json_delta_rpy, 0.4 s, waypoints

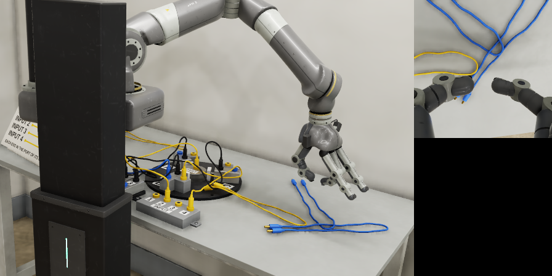R 265 -520 137, 9 -7 -99, -39 -92 3, 22, tips 0 -24 158, 30 123 159, 0 21 160, -30 123 158. Base. Camera -1023 -729 636, 88 38 -30, 41 -91 6

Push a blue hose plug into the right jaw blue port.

{"arm": {"position": {"x": 53.3, "y": -89.5, "z": -44.6}, "rotation": {"roll": 3.8, "pitch": 12.5, "yaw": -24.3}, "thumb": {"thumb_x": 0.0, "thumb_y": 0.1, "thumb_z": 0.0}, "index": {"index_x": 0.0, "index_y": 2.4, "index_z": -2.4}, "middle": {"middle_x": 0.0, "middle_y": 0.8, "middle_z": -0.2}, "ring": {"ring_x": 0.0, "ring_y": 3.0, "ring_z": -3.0}}, "base": {"forward": 0.1, "left": 0.0, "turn_left": 0.0}}
